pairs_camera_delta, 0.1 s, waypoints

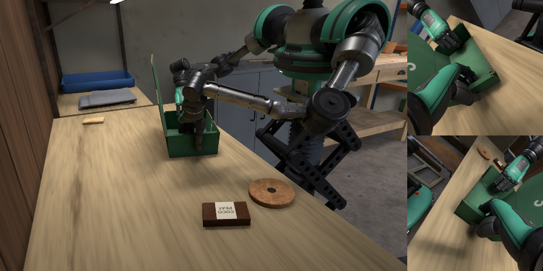R -53 -55 1055, 0 90 44, 26 42 -87, 4, tips 15 42 123, 20 61 124, 5 60 123, -12 59 121, -28 61 109. L -19 32 846, 3 96 27, 17 26 -95, 35, tips 15 -29 124, 21 -79 125, 4 -80 125, -12 -75 122, -27 -67 109. Base. Camera 1241, -1 -92 -40

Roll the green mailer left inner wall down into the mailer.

R: position x=+0 y=+1 z=+1 rotation rx=+0.0 ry=+0.0 rz=+0.0 grip=-4 thumb thumb_x=+0 thumb_y=+18 thumb_z=-7 index index_x=+0 index_y=-14 index_z=-6 middle middle_x=+0 middle_y=-8 middle_z=-4 ring ring_x=+0 ring_y=-3 ring_z=-1 little little_x=+0 little_y=+0 little_z=+0 | L: position x=+0 y=-1 z=-5 rotation rx=+10.5 ry=-1.1 rz=+1.4 grip=-25 thumb thumb_x=+2 thumb_y=-17 thumb_z=-6 index index_x=+0 index_y=+10 index_z=-1 middle middle_x=+0 middle_y=+5 middle_z=-1 ring ring_x=+0 ring_y=+3 ring_z=-1 little little_x=+0 little_y=-9 little_z=+0 | base forward=+0 left=+0 turn_left=+0.0
